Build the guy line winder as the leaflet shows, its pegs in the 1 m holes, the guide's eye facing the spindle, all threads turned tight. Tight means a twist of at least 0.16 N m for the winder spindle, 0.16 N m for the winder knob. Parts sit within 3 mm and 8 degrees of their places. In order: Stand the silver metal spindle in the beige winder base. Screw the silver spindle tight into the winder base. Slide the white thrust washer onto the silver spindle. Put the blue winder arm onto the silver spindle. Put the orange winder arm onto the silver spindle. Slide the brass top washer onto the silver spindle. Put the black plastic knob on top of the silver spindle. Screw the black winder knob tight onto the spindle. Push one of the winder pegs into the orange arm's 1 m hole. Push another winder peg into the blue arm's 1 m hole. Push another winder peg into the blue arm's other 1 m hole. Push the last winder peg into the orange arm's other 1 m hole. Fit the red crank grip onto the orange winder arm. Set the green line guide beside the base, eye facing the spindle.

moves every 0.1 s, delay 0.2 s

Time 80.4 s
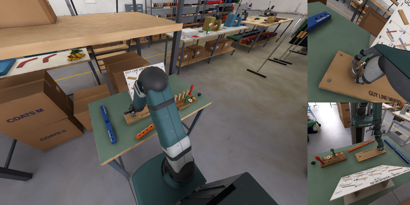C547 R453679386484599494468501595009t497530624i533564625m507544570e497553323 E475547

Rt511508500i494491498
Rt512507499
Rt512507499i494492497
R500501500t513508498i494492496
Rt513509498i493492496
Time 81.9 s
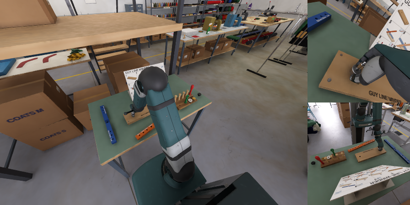C547 R453679386484599494468501595019t514523624i515570625m507544570e497553323 E475547

Rt486509500i514492500
Rt494510500i506491499
Rt504512499i498489498
Rt510514498i493487496
Rt512508499i493490497
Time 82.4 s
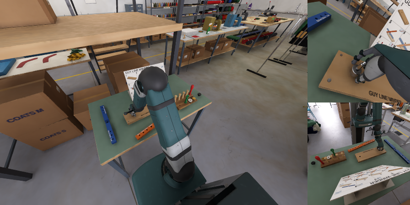C547 R453679386484599494468501595007t497531625i532562625m507544570e497553323 E475547

Ri494492497
Rt512507499i494492497
Rt512508499i494492497
Rt513509498i493492496
Rt513510497i492492496
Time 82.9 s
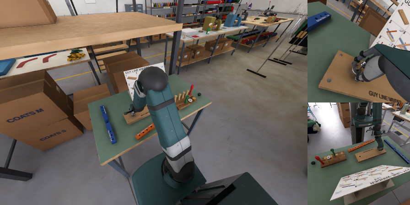C547 R452679386484599494468501595006t501531625i528561625m507544570e497553323 E475547

Rt513511496i493491496
Rt512513496i494490496
Rt511514496i496489497
Rt505500500i496502500
Rt503498499i498504500
